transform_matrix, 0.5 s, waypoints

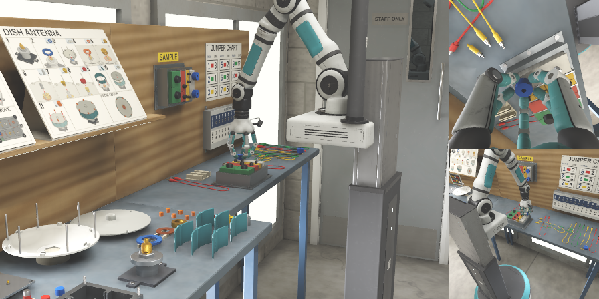R 460 -51 91, 0 0 -100, -20 98 0, 38, tips 0 -27 146, 25 -8 146, 16 22 147, -16 22 147, -26 -8 147. Base. Camera -515 1938 540, 46 -87 -19, -88 -47 0
matrix: -0.979 -0.204 -0.003 0.460 -0.204 0.979 0.001 -0.051 0.002 0.001 -1.000 0.091; gripper: 0.038; thumb: 0.000 -0.027 0.146; index: 0.025 -0.008 0.146; middle: 0.016 0.022 0.147; ring: -0.016 0.022 0.147; little: -0.026 -0.008 0.147
base: 0.000 0.000 0.000

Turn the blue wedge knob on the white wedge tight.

matrix: -0.388 -0.921 0.004 0.460 -0.921 0.388 -0.005 -0.051 0.003 -0.005 -1.000 0.090; gripper: 0.028; thumb: 0.000 -0.023 0.146; index: 0.020 -0.007 0.146; middle: 0.013 0.017 0.147; ring: -0.013 0.018 0.147; little: -0.020 -0.006 0.147
